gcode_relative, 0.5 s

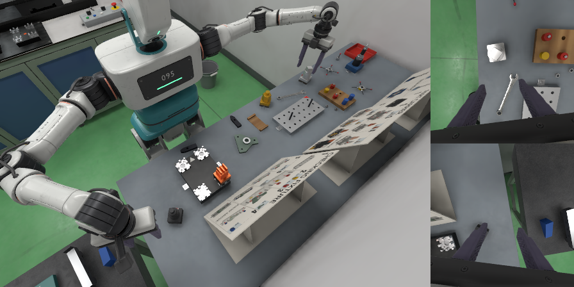R 510 -320 1000, 0 0 -100, -33 -94 0, 66. L 255 696 951, 1 -3 -100, 98 18 0, 73. Base. Camera 720 -208 1630, -46 31 -83, 59 80 -2

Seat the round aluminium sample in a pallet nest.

T2 G91 G1 X-16.2 Y60.7 Z-16.2 A0.7 B0.3 C0.5 S72.9
